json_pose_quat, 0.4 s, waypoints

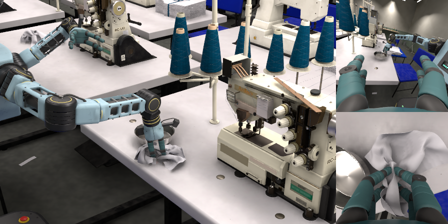R 439 -505 780, 22 6 -97, -51 -84 -17, 0, tips 19 -6 132, 19 10 132, -19 8 131, -19 -9 132. L 496 73 1016, -18 -98 -8, -96 16 22, 112, tips 19 66 131, 19 -66 131, -19 -66 131, -19 66 131. Camera -478 -1786 1691, 54 72 -43, 80 -60 -1
{"right": {"position": [0.439, -0.505, 0.780], "rotation": [0.061, -0.955, 0.273, -0.098], "gripper": 0.000, "thumb": [0.019, -0.006, 0.132], "index": [0.019, 0.010, 0.132], "middle": [-0.019, 0.008, 0.131], "ring": [-0.019, -0.009, 0.132]}, "left": {"position": [0.496, 0.073, 1.016], "rotation": [0.567, 0.530, -0.507, 0.375], "gripper": 0.112, "thumb": [0.019, 0.066, 0.131], "index": [0.019, -0.066, 0.131], "middle": [-0.019, -0.066, 0.131], "ring": [-0.019, 0.066, 0.131]}}

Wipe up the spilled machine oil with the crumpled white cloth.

{"right": {"position": [0.435, -0.545, 0.771], "rotation": [0.062, -0.954, 0.274, -0.101], "thumb": [0.019, 0.022, 0.115], "index": [0.019, -0.028, 0.106], "middle": [-0.019, -0.027, 0.106], "ring": [-0.019, 0.028, 0.106]}, "left": {"position": [0.496, 0.073, 1.017], "rotation": [0.567, 0.529, -0.508, 0.374]}}
